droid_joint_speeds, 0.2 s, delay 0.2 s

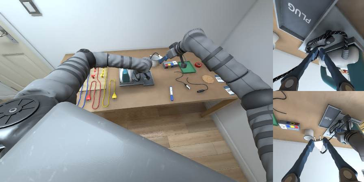R joints 75 16 -69 84 89 -82 28, 661 71 1003, 38 45 -81, -83 55 -8, 33. L joints 73 34 -96 91 73 -108 159, 634 275 827, 41 45 -79, -83 54 -13, 5. Camera 85 28 1415, 51 22 -83, 40 -92 0

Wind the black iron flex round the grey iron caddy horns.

[0.00, 0.00, 0.00, 0.00, 0.00, 0.00, 0.00, 1.00, 0.00, 0.00, 0.00, 0.00, 0.00, 0.00, 0.00, 0.83]
